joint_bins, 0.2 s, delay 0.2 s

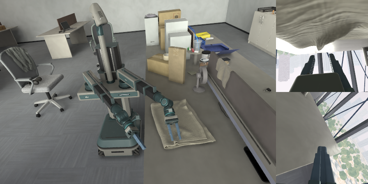R joints -34 158 155 6 -17 129, 830 356 102, 78 55 -30, 58 -45 67, 0. L joints 36 95 95 42 -38 131, 740 547 65, 88 13 -46, -15 99 0, 35. Torso joints 435. Camera 1442 432 848, -84 -9 -53, -5 99 -10

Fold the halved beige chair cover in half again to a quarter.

128 128 128 128 128 128 1 128 129 129 121 125 133 112 128
